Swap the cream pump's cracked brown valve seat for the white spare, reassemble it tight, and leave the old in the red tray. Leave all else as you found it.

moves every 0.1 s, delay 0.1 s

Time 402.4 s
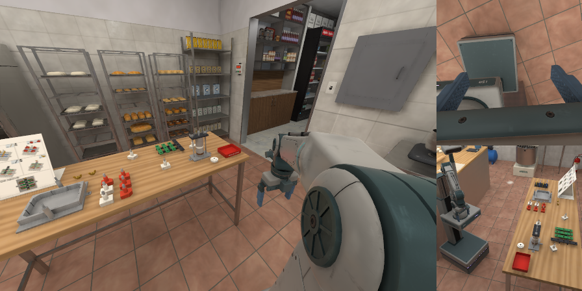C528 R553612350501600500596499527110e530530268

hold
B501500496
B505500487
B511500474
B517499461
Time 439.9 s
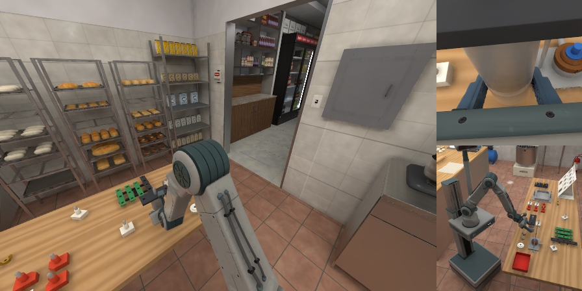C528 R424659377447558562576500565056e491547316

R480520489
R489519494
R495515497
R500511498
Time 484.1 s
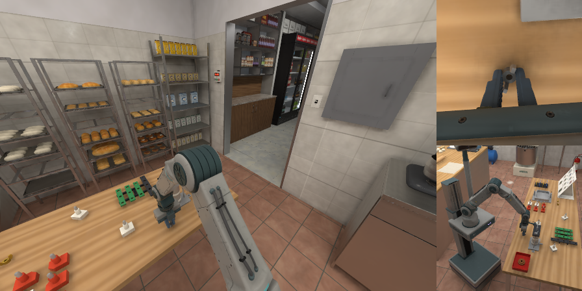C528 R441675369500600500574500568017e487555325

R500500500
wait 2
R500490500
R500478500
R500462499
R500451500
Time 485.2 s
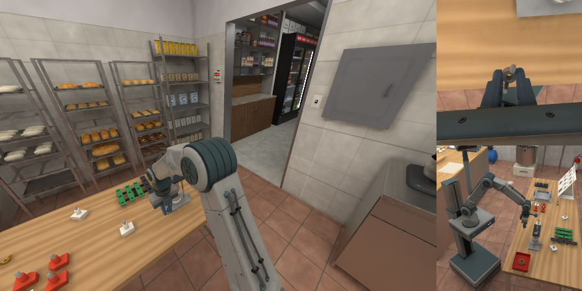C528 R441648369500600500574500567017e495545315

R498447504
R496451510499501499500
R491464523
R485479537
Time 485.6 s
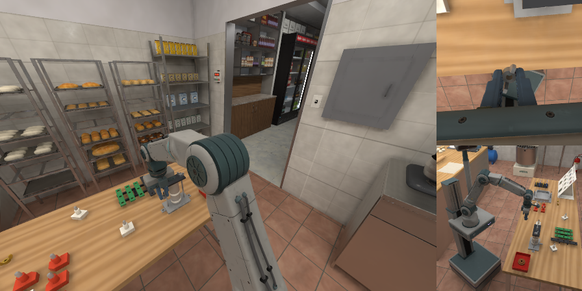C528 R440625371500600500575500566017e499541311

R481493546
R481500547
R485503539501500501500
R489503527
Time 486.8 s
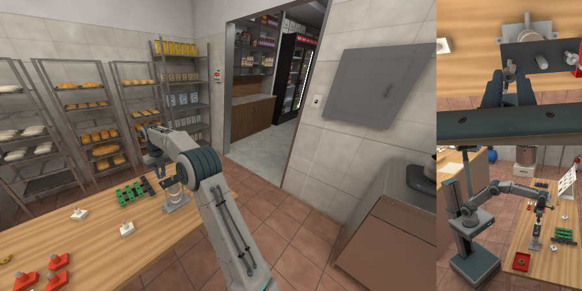C528 R430620396500600500576500566017e487558329

R500512500
R501510500
R501509500
R500505500
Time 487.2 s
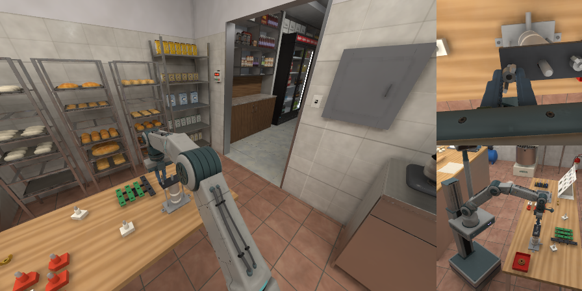C528 R430626396500600500575500566017e487558329

hold
hold
hold
R500504500
R500508500500500500525
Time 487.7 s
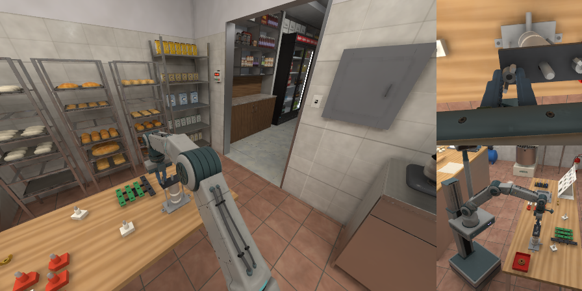C528 R430628396500600500575500566017e487559329

R500507500
hold
hold
R501499498
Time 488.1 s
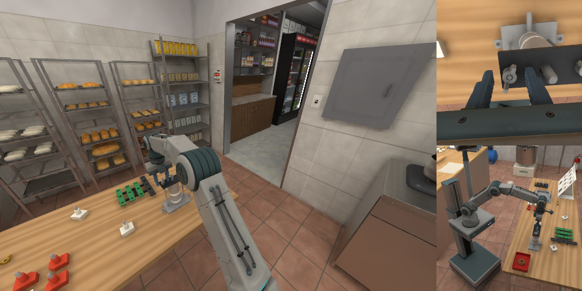C528 R430630396500600500575500566042e487559330

R503500487
R504500475
R496499473
R484500481
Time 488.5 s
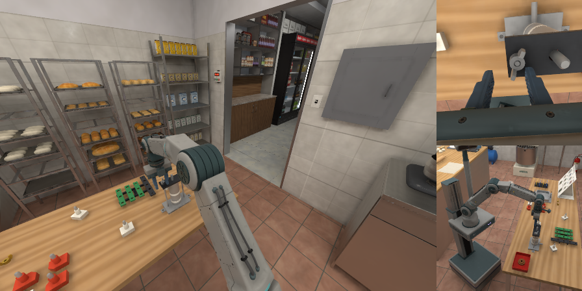C528 R431630389500600500575500566042e488555326

R476501496
R474501508
R479501520
R487501526
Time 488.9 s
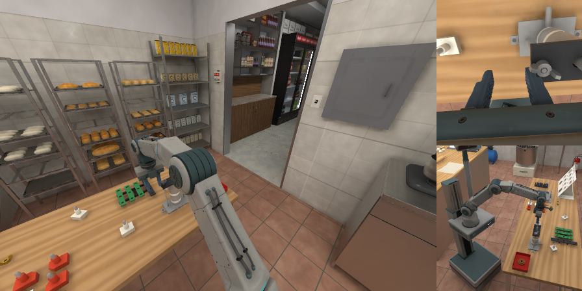C528 R421630389500600500576500565042e484558326

R502500526
R517500520
R525499506
R527500493
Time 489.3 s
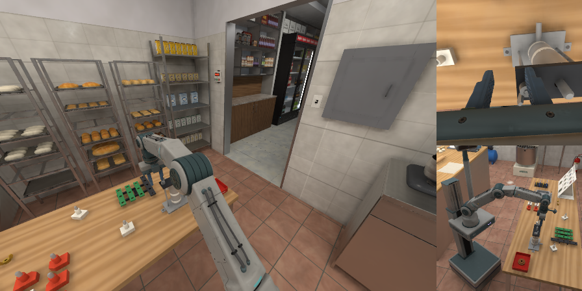C528 R424631398500600500576500565041e481565332

R522499480
R514499473
R499499474
R484500480
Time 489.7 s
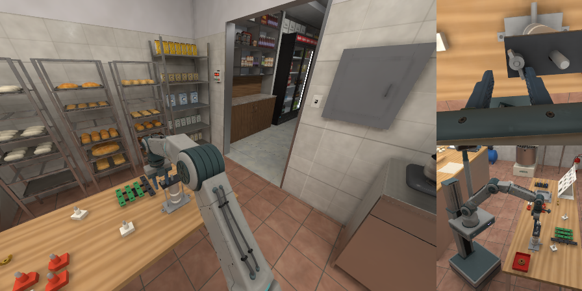C528 R431630389500600500576500566042e488555326

R475501494
R473501507
R479501520
R487501526
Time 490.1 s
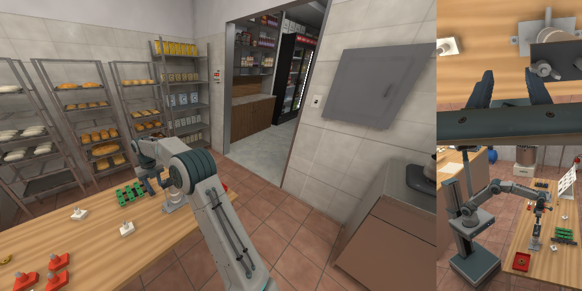C528 R421631389500600500576500565042e484558326

R502501526
R516501520
R525499506
R527499493
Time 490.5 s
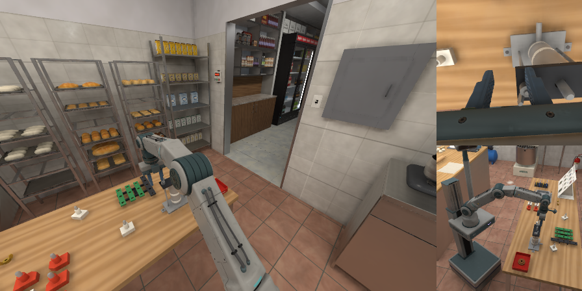C528 R424631398500600500576500565041e481565332

R522499480
R514500473
R498500474
R484500480
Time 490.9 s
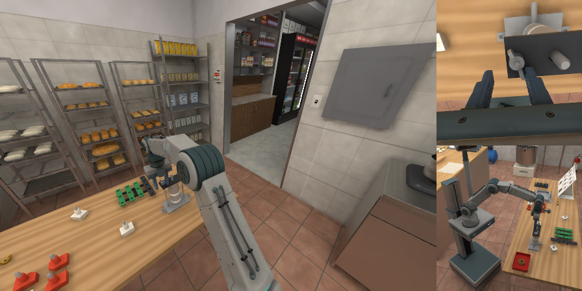C528 R431631389500600500576500566042e488555326

R476500494
R473500507
R478501520
R487501526
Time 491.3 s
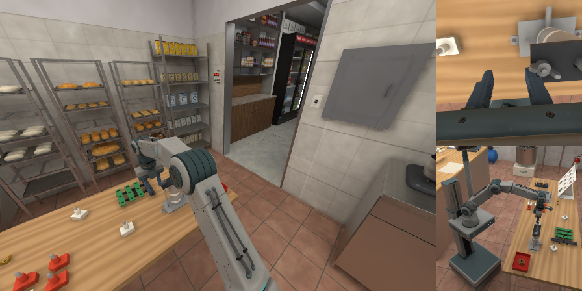C528 R421631389500600500576500565042e484558326

R502501526
R516500520
R524500505
R525500493500500500492
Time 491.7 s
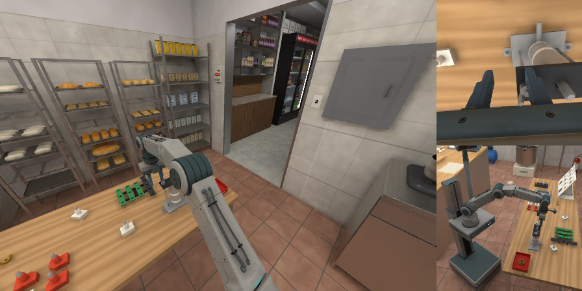C528 R424631397500600500576500565041e481565332

R519499493
R511499499
R504500502
hold
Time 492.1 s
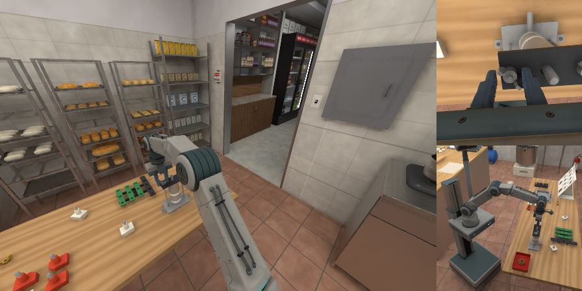C528 R430631396500600500575500566033e487559330

R500500500500500500494
hold
R500500500500500500473
hold
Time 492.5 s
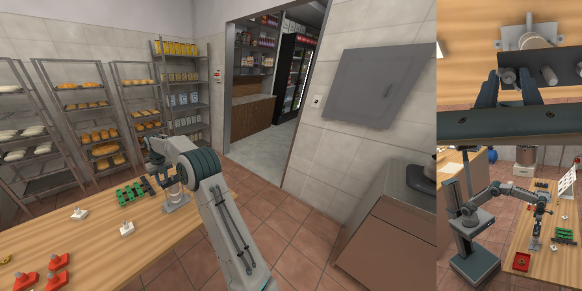C528 R430631396500600500575500566018e487559330

hold
hold
R501500500500519500500
R501500500500539499500
R501500500500546499500
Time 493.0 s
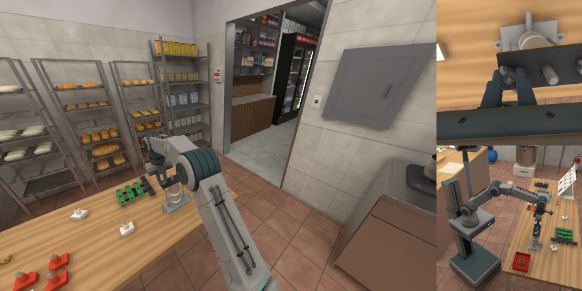C528 R430631396500600500582500557017e486559329

R501500500500546499500
R501500500500546499500
R500500500500547499500
R500500500500547500500
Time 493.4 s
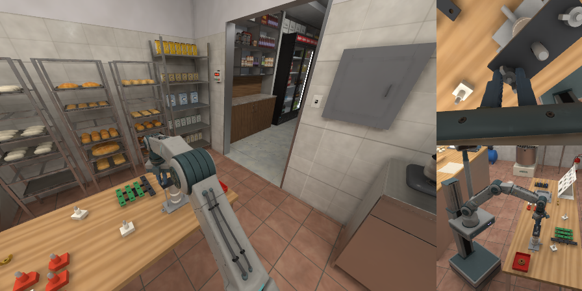C528 R430631396500600500600500491017e483559327

R500500500500546500500
R500500500500546500500
R500500500500547499500
R500500500499547499500
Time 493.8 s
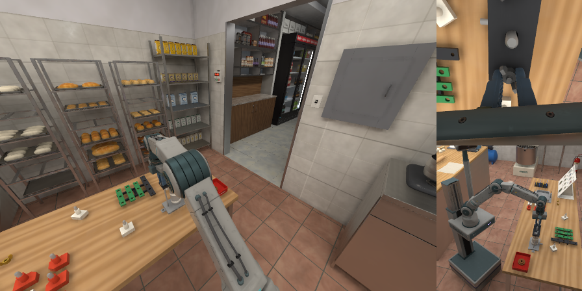C528 R430631396500600500571500429017e480559324

R500500500499546500500
R500500501500547500500
R500500501500546499500
R500500501500535499500
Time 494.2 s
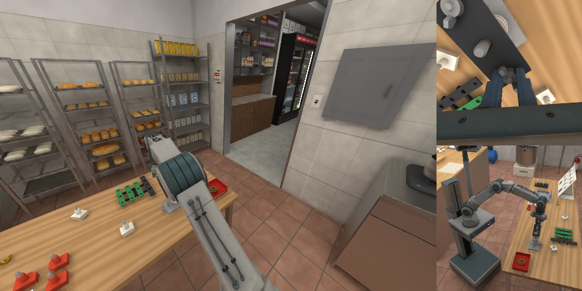C528 R430631396500600500510500400017e476560322

R500500500500496500500
hold
hold
hold
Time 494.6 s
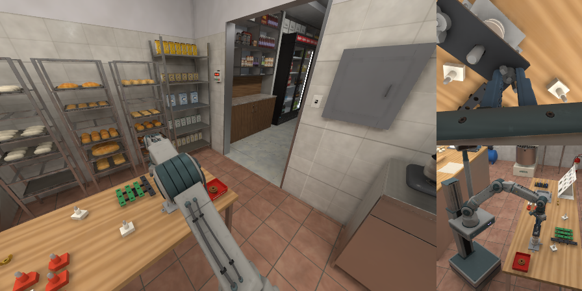C528 R430631396500600500496500400017e476560322

hold
R501500500500500500525
hold
hold
hold
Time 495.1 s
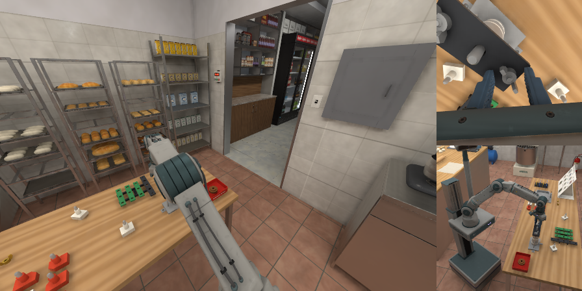C528 R430631396500600500497500400042e476560322

R499499500
R500492500500495500500
R500483500500488500500
R502479501500481500500
R504481503500475500500
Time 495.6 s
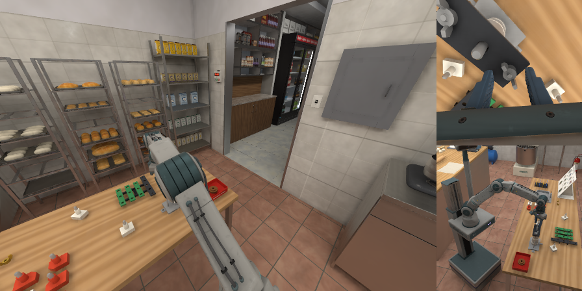C528 R430628396500600500505500400042e477560322

R507489506500467501500
R510496509500460501500
R513500511500456500500
R513501511500454500500
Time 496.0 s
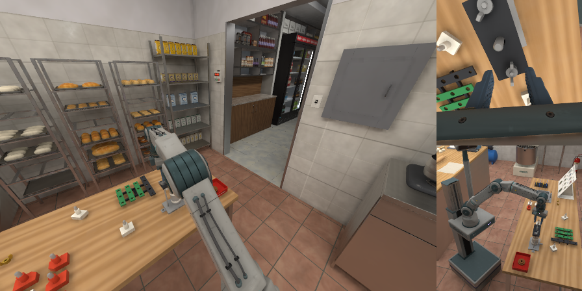C528 R433622399500600500551500414042e480559324

R514501511500453500500
R514501512500453500500
R513501512500453501500
R513501511500453501500
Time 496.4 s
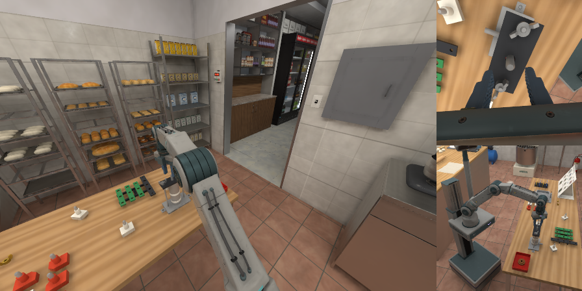C528 R439623403501600500594499467042e485559329

R514500511501453500500
R513500511501453500500
R512501511500453500500
R513501510500455500500
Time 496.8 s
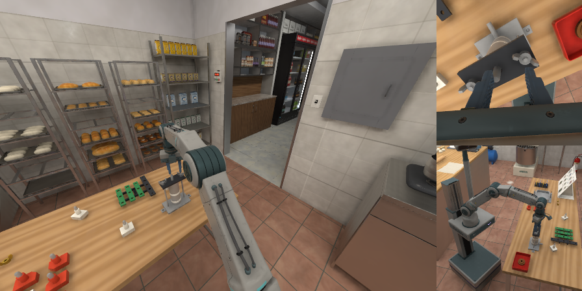C528 R445623408500600501593500536042e491560333

R511500509500463501500
R508500506500473501500
R504500503500485500500
R501500501
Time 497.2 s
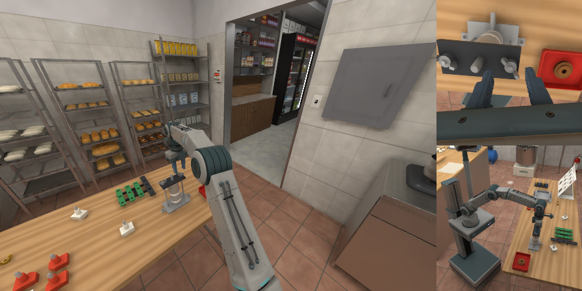C528 R449623412500600500560500580042e495561337

hold
hold
R500508499500495500500
R499516499500491500500
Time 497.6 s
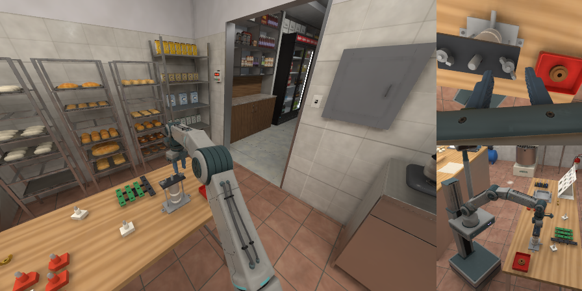C528 R450623412500600500556500583042e495561337

R500519500500494500500
R500517500
R500510500
R500503500
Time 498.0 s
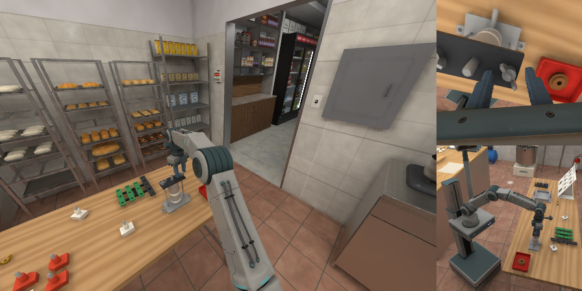C528 R449631412500600500549500587042e495562338

hold
R501499500500500500488
hold
R500500500
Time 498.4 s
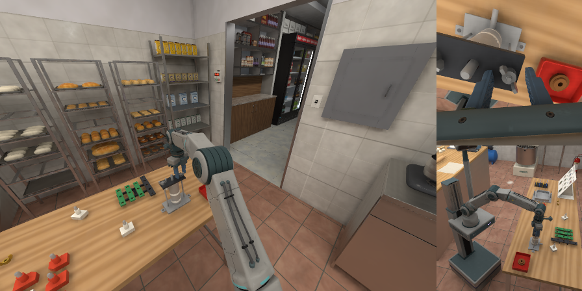C528 R449632412500600500549500587031e495562338

hold
R500500500500500500470
hold
hold
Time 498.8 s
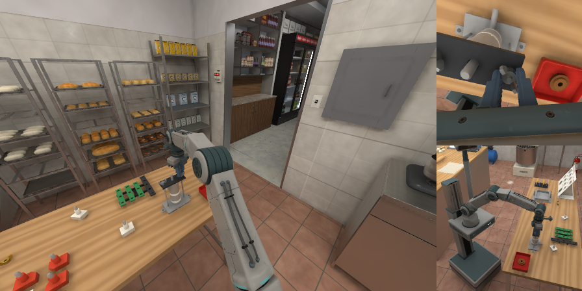C528 R449632412500600500549500587017e495562338

hold
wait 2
R500500500500519500500
R500500500500539500500
R500500500500546500500
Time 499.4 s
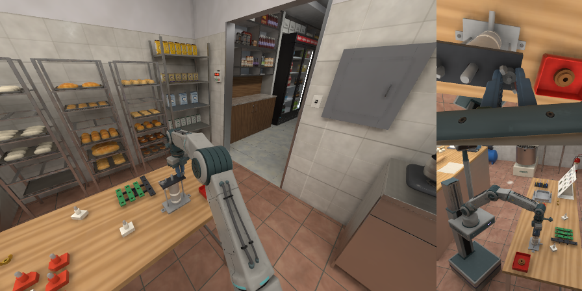C528 R449632412500600500565500576017e495562338

R500500500500546500500
R500500500500547500500
R501500500500548500500
R501500500499548500500
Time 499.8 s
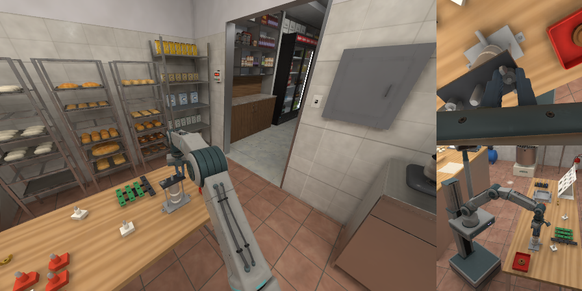C528 R449632412500600501596500526017e492561335

R501500500499547500500
R501500500499547499500
R501500500499546499500
R501500500500536500500
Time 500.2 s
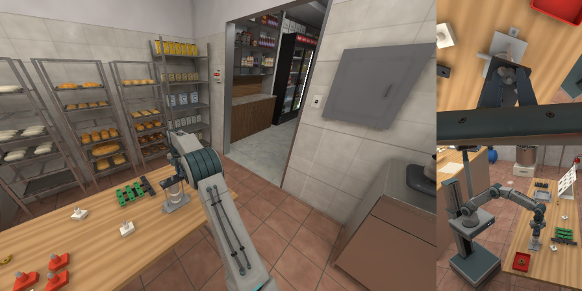C528 R449632412500600500588500452018e488562334

R501500500500525500500
R501500500500519500500
R501500500500518500500
R501500500500518500500
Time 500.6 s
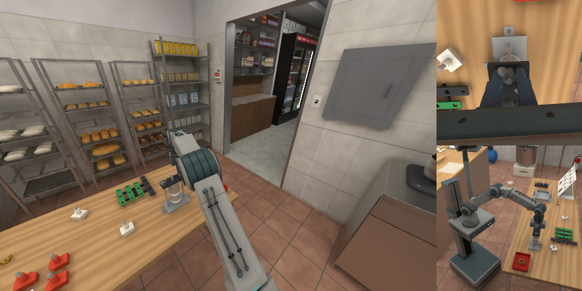C528 R449632412500600500567500426018e486562333

R501500500500518500500
R501500500500519500500
R501500500500519500500
R501500500500518500500
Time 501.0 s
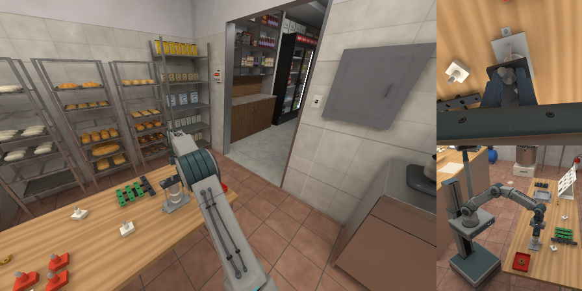C528 R449632412500600501548500412018e485562332

R501500500500518500500
R501500500500519500500
R500500500500497500500
hold
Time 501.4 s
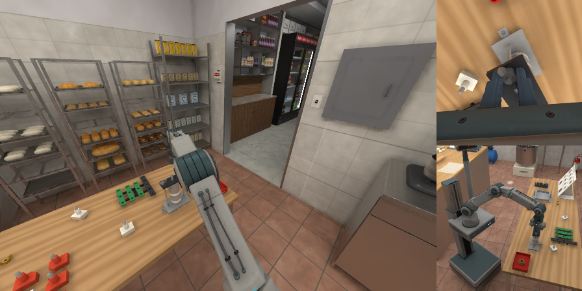C528 R449632412500600501530500405018e484562332

hold
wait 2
R500500500500500500525
hold
hold
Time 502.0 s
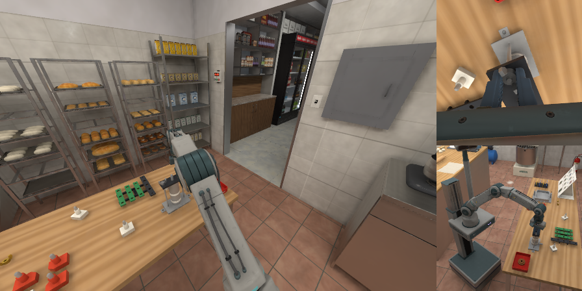C528 R449632412500600500538500407017e484562332

hold
R500498500
R500491500
R501482499
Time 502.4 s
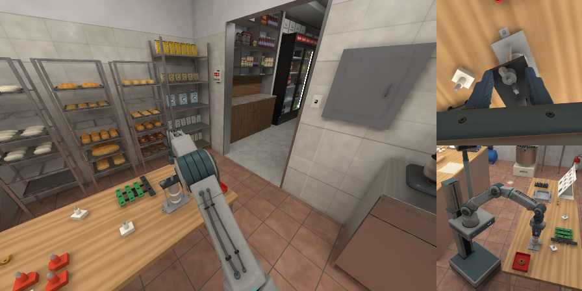C528 R449631412500600500538500407042e484562332

R502473493
R504469485500500500538
R507473472
R511481461
